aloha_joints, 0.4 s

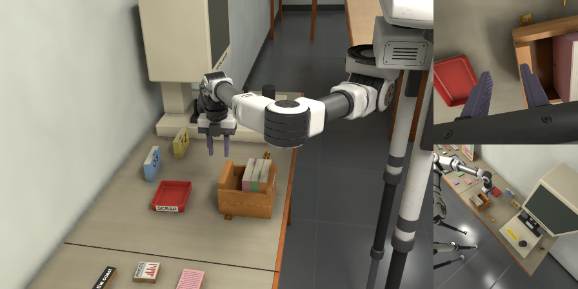R joints -64 97 92 120 86 85 31, 659 33 153, 1 1 -100, -100 -5 -1, 38. Torso joints 685. Base. Camera 343 1105 821, 25 -83 -50, -97 -25 -6
[-1.124, 1.693, 1.611, 2.100, 1.493, 1.477, 0.548, 0.34, 0.685, 0.000, 0.000, 0.000]

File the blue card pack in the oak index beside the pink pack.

[-0.886, 1.651, 1.638, 1.773, 1.516, 1.490, 0.618, 0.34, 0.685, 0.000, 0.000, 0.000]
